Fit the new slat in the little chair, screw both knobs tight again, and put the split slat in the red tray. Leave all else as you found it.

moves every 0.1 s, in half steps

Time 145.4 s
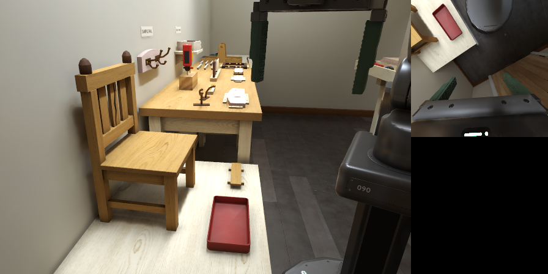C521 R530515337500600500584500445110e601422384

R501500501
B497497500
B488489500
B476478500
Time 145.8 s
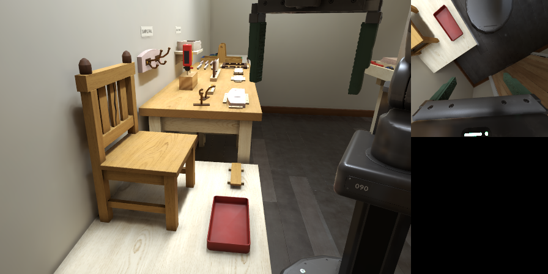C521 R529516340500600501584500445110e601422387

R500496508 B466468500
B460462499
B459461499
B462464500
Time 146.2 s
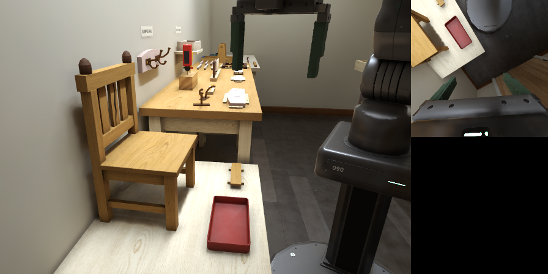C521 R525515364500600500584500445110e597422408

B469471500
B479480500
B490491500
hold
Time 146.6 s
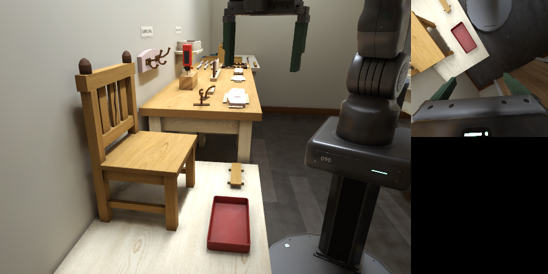C521 R523515375500600500584500445110e594422422

hold
hold
hold
hold
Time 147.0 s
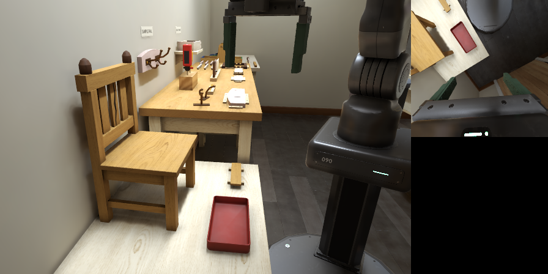C521 R523515373500600500584500445110e594422421

hold
hold
R499506504496506502460
R496512510490514505460
R494520516485524508460
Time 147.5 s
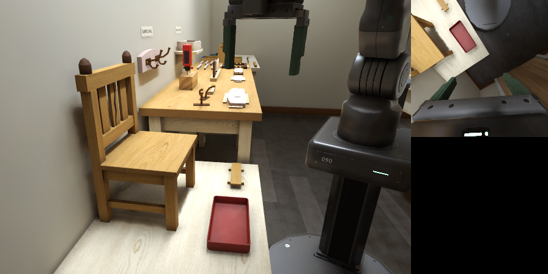C521 R522517374499600497581499441110e595422422

R491524519482530511500
R490526520479532511460
R491526522481532510470
R490526523481532510500
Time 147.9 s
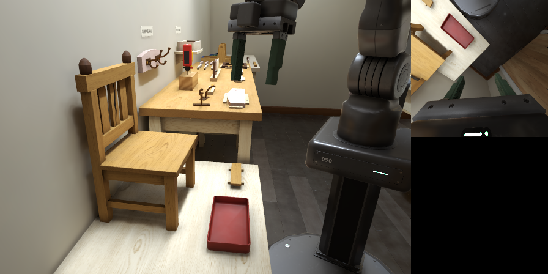C521 R520523379489598485566495425070e598421427

R490528520481534510500
R490528520481534510500
R490526520482532508500
R488526522481532507500
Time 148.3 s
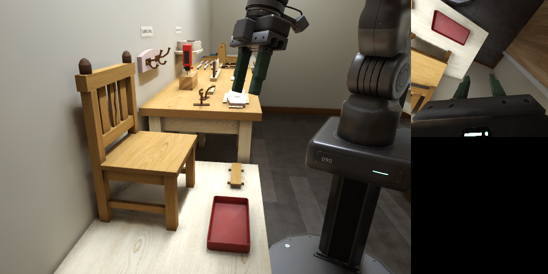C521 R518529383478594475546487412044e600420430

R488526522481534507500
R489526525481534507500
R489528525481534507500
R489528525481534507500
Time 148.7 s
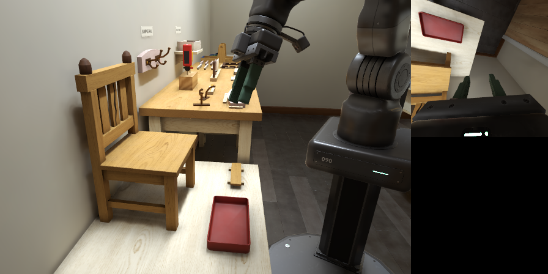C521 R515534388467589468524476406044e599420430

R489528525481534507500
R489528525482534505500
R489528525482534505500
R489530528482532505500
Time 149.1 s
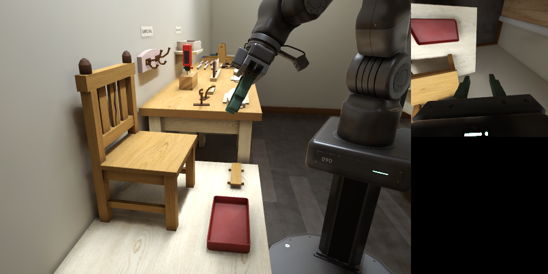C521 R513540393456583466504465407044e596421429

R489530528481532507500
R487530529482534508500
R488530532483534507500
R486530531482534505500
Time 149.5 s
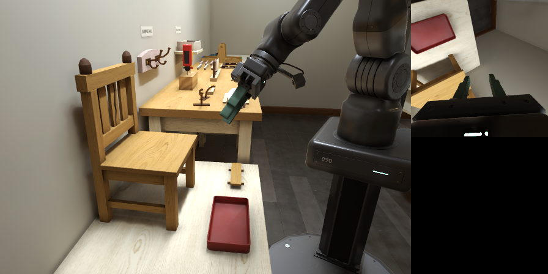C521 R510547399443576468482450415044e590422427

R488532532481534507500
R488536532481534510500
R488536535481534510500
R488534535482534508500
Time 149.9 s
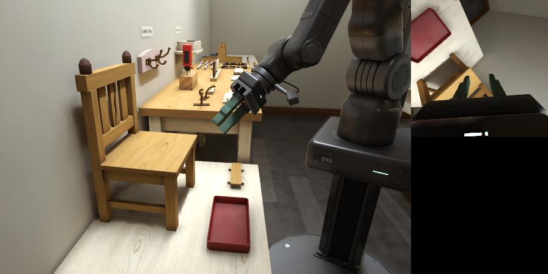C521 R507554406431568474465438430044e578427420

R486534536484532509500
R486536536484532512500
R487538539482534514500
R487538539482532514500
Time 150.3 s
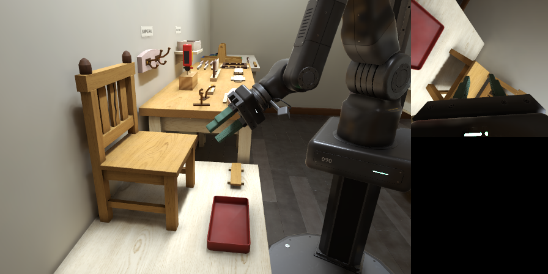C521 R503562414421559483456427448044e562436413

R487538539483532517500
R485538540483530519500
R485538540484530521500
R487538542484528524500
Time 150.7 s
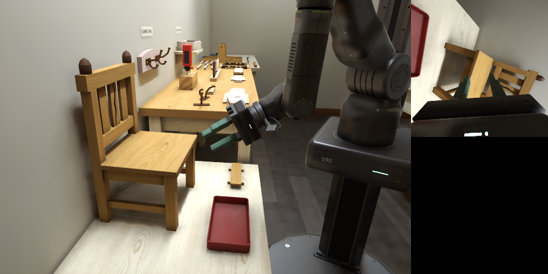C521 R500571423412547495456416469044e544452404

R488538540485526526500
R488536540485522529500
R488534540485520532500
R488532538485518532500
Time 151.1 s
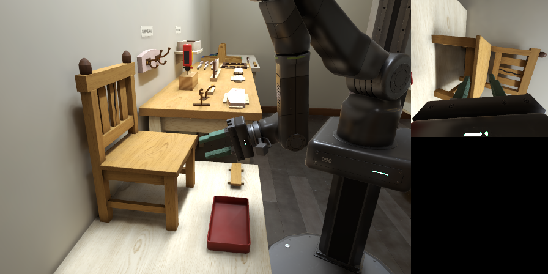C521 R497579431404528507471405485044e527477399

R491528535485516532500
R492524533486514533500
R492522527488510532500
R495514520491506525500
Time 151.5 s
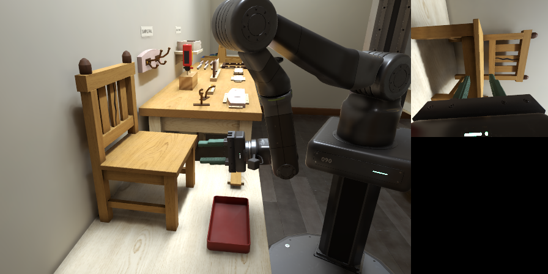C521 R495585438401507515493400497044e517500399

R501506511495504514500
R502502504
R501500501499502504500
hold
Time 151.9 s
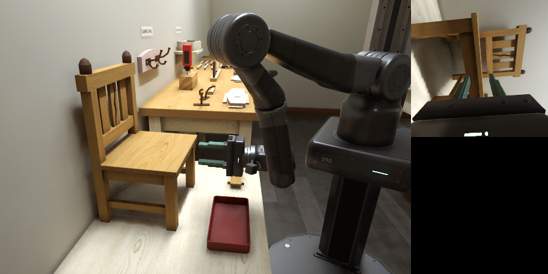C521 R494586440401500517500400500044e515505400

R501498501500500500500
hold
hold
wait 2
R503498500
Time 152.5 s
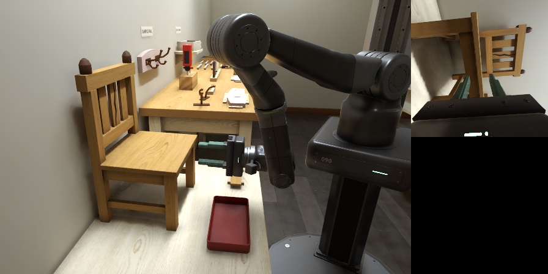C521 R494586440401500517500400500044e515505400

R504498498
hold
hold
hold
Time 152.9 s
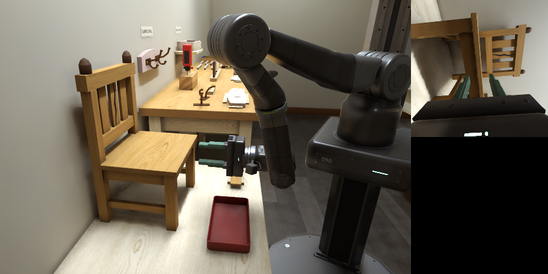C521 R495586439401500517500400500044e515505400

R480498501
R457496500
R453496501
R465498503
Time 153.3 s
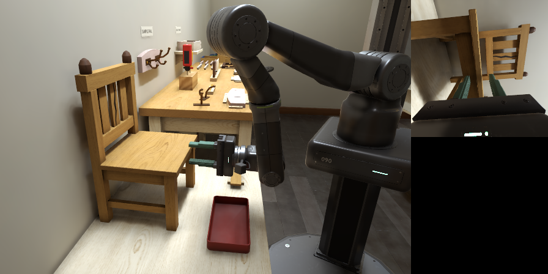C521 R486585440401500517500400500044e515501403

R480498504
hold
hold
R503498500499498501463
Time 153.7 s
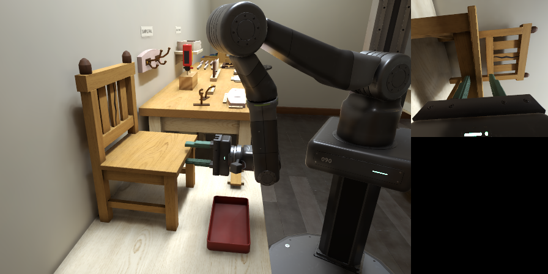C521 R485585440401500517500400500044e515500405

hold
R501500501500500500500
hold
hold
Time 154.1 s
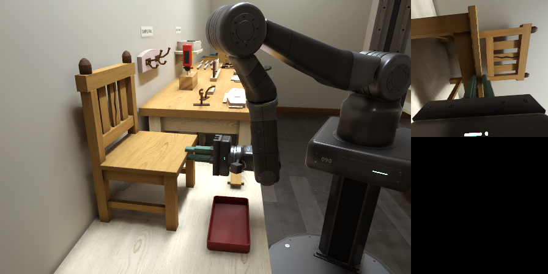C521 R485586440401500516500400500013e514500406

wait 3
R506496500
R513496498
R524496497
R534496495
